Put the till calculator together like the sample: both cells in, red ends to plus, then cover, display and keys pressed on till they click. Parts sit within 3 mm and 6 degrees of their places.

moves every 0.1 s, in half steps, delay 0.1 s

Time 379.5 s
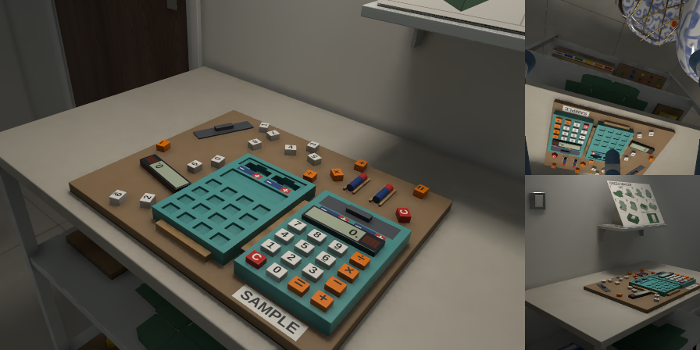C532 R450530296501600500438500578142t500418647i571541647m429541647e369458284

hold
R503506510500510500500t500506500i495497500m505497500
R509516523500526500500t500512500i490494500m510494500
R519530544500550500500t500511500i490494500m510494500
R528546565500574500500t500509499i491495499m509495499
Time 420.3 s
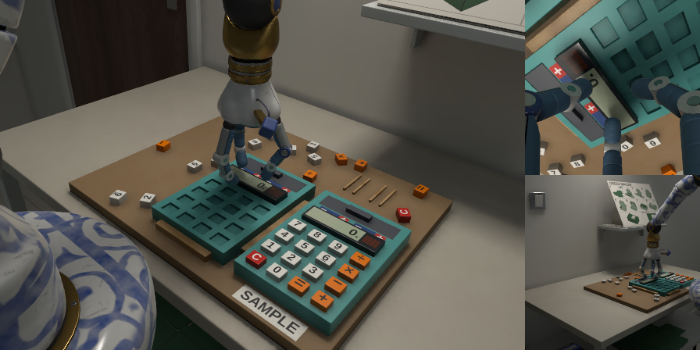C532 R497593401500600500404500526041t500471646i524514647m475514646e470470353

R510500537500584500500t500506498i492495497m507496497
R513500541500596498500t500501500i498499500m501499500
R513500541500598498500t500504499i495497498m505497499
R513498541502596498500t500498502i504502502m497502502
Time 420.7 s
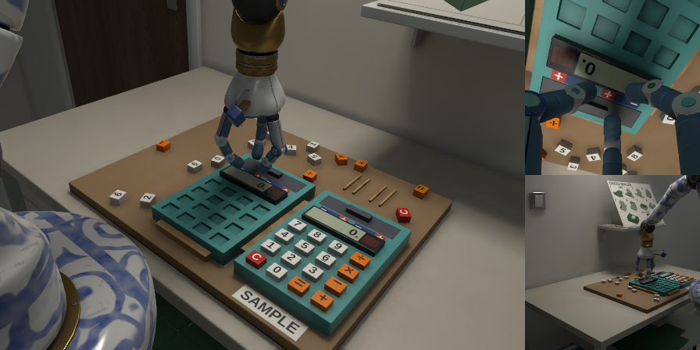C532 R499592409500600499438501579032t500475646i520511645m479512645e468473359

R513500541502596498500t500499501i504502501
R511500541500598500500t500498501
R511500541500596500500e479524541
R513500541502596498500e476526539
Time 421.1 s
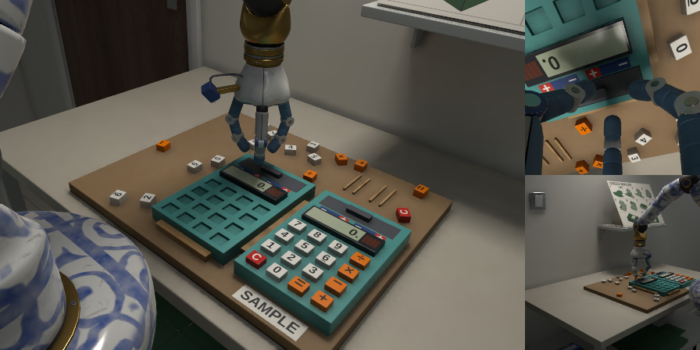C532 R502592418499600499508501600037t500474647i523513646m477513647e465477367

R513500541502596498500
R513500539500596498500
R513500541500596498500
R511500541502596500500
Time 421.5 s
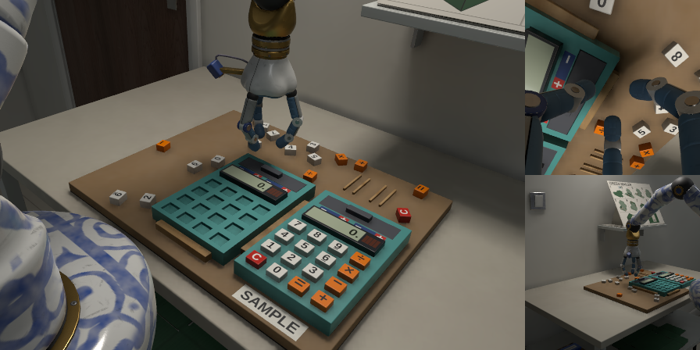C532 R504592426500600499566501575037t500473647i523513647m477513647e460484376

R511500541502596500500
R511498541502596498500
R513500541502598498500
R513500541502598498500
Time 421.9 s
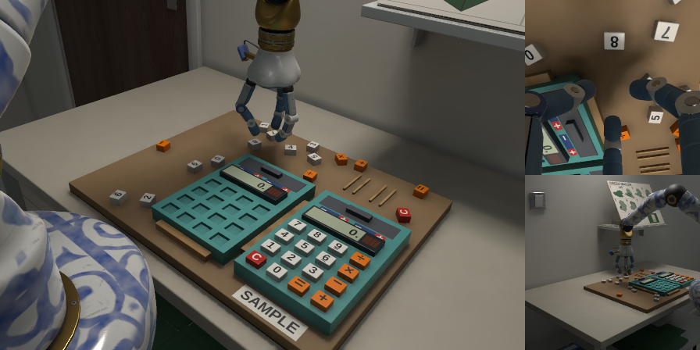C532 R507592436500600500600500503037t500473647i523513647m477513647e458491383

R513500541500596498500
R511500541502596500500
R511500539502596500500e499546524
R513500539502598498500e501550524
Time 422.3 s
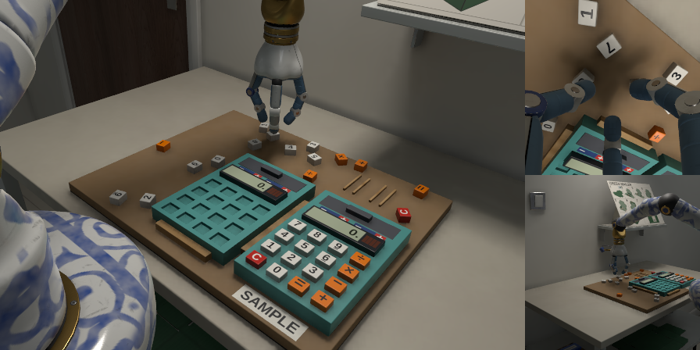C532 R509592445499600500576501435037t500473647i523513647m477513647e457501389

R511502539502592498500e509548521
R510514531502572500500
R506524519500548500500
R503518510500524500500
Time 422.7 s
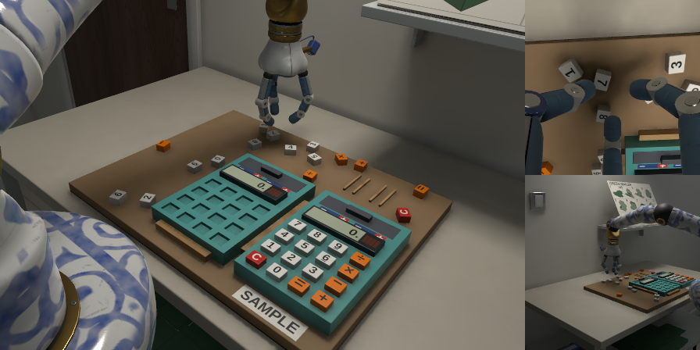C532 R512594452500600500525500403037t500473647i523513647m477513647e458512393

hold
hold
hold
R498518500500500500500
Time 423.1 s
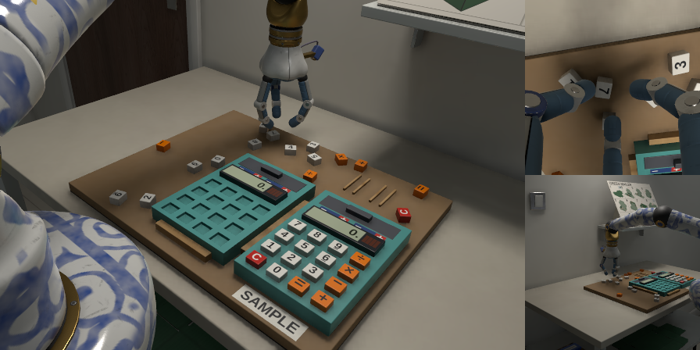C532 R512596453500600500519500402037t500473647i523513647m477513647e459514394

R498536498
R498538500
R500528500
hold
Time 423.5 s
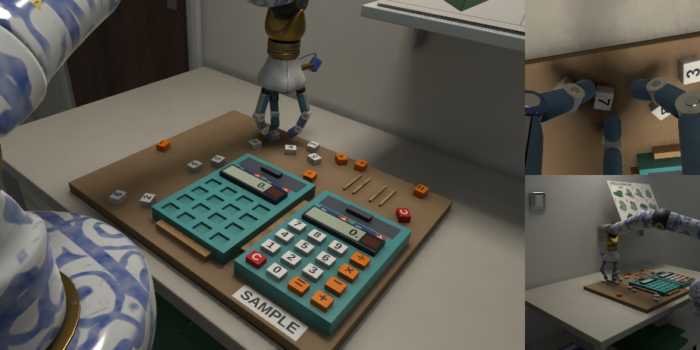C532 R511603453500600500518500402037t500473647i523513647m477513647e460517395

R500502500
hold
R500500500
Rt500503500i498499500m503498500
Rt500502499i498499499m502498499
R502500500t500505499i494497498m506496498
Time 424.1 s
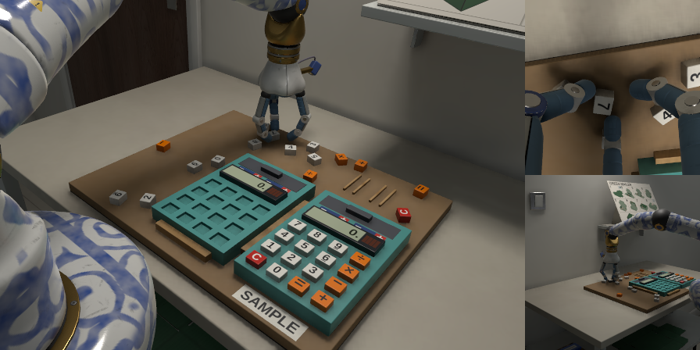C532 R511604453500600500518500402037t500474647i523513647m478513647e460518395

Rt500503500i497498500m502499500
Rt500502499i497499499m503498499
R500498500t500500501i501501501m500500501
R504496500t500501500i499500500m502499500
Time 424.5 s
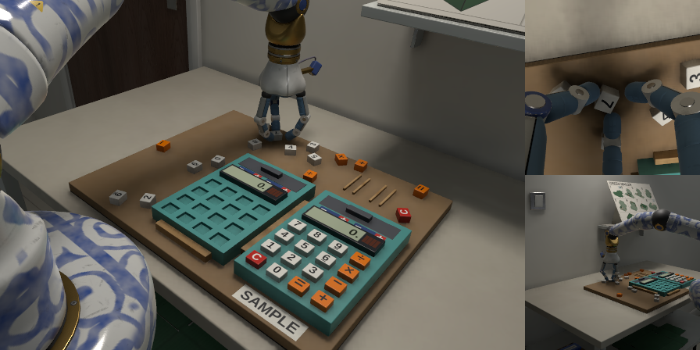C532 R512604453500600500518500402028t500478646i519511646m481511646e460518395

R510496497t500504499i496498499m504498498
R513498494t500501500i500499500m501500500
R513500492t500503499i496498499m504498499
R513502494t500501500i499499500m502498500
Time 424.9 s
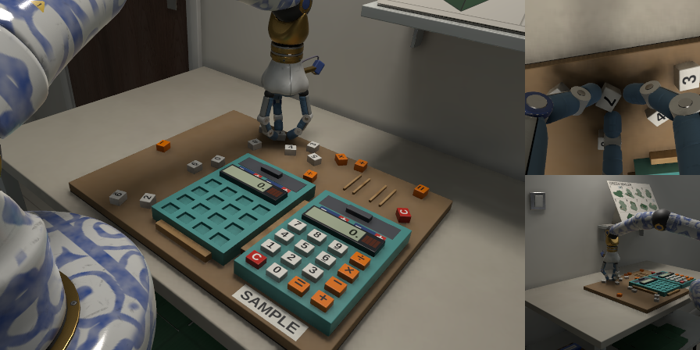C532 R513603453500600500519500402024t500480646i517510645m484510645e461518394

R508502497t500502499m503498499
Ri499500500
Rt500501500i500500501m501499500
Ri501500500
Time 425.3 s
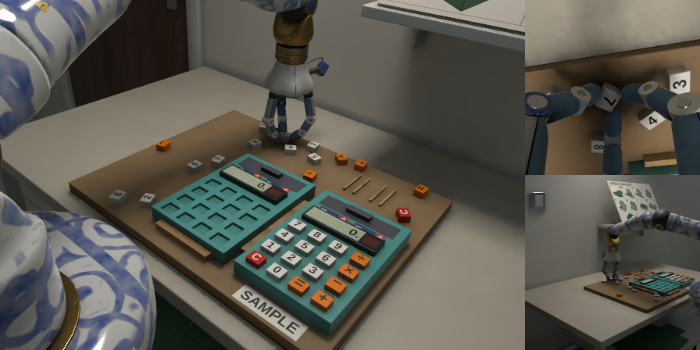C532 R515603452500600500519500402022t500480646i516509645m484509646e462518394

hold
Ri500500499m501500500
Rt500500499m500500499
Rt500498499i501501500m499500499
